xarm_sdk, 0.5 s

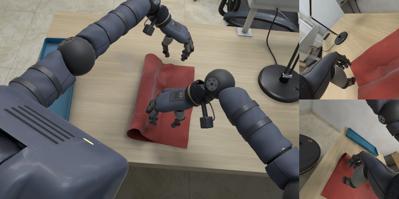R 475 8 77, -1 3 -100, -37 93 3, 40, tips 15 19 124, 21 74 125, 4 74 125, -13 75 122, -28 77 109. L 735 112 74, 1 -3 -100, -37 93 -3, 40, tips 15 -19 124, 21 -75 125, 4 -74 125, -12 -74 122, -28 -76 109. Camera 30 -152 821, 53 26 -81, 52 -85 7
right.set_servo_cartesian([474.8, 7.6, 77.1, 178.0, 0.0, -158.3])
right.set_gripper_position(352)
right.move_thumb(15.2, 19.4, 124.2)
right.move_index(21.2, 74.3, 125.4)
right.move_middle(3.9, 74.0, 125.0)
right.move_ring(-12.6, 74.9, 121.6)
right.move_little(-27.7, 76.7, 109.0)
left.set_servo_cartesian([735.4, 111.9, 74.4, -178.0, -0.2, -158.5])
left.set_gripper_position(353)
left.move_thumb(14.7, -19.4, 124.1)
left.move_index(20.7, -74.5, 125.4)
left.move_middle(4.0, -74.0, 125.3)
left.move_ring(-12.4, -74.5, 121.7)
left.move_little(-27.9, -76.0, 109.0)

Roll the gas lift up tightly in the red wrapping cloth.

right.set_servo_cartesian([470.2, -10.8, 109.5, 178.1, 0.0, -158.3])
right.set_gripper_position(350)
right.move_thumb(15.3, 19.9, 124.2)
right.move_index(21.2, 74.0, 125.6)
right.move_middle(4.0, 73.3, 125.2)
right.move_ring(-12.6, 74.7, 121.6)
right.move_little(-27.7, 77.3, 108.8)
left.set_servo_cartesian([723.5, 108.5, 105.3, -176.4, -0.3, -158.5])
left.set_gripper_position(389)
left.move_thumb(14.7, -14.3, 124.1)
left.move_index(20.7, -79.1, 125.4)
left.move_middle(4.0, -79.5, 125.3)
left.move_ring(-12.4, -79.6, 121.8)
left.move_little(-27.9, -81.4, 109.0)
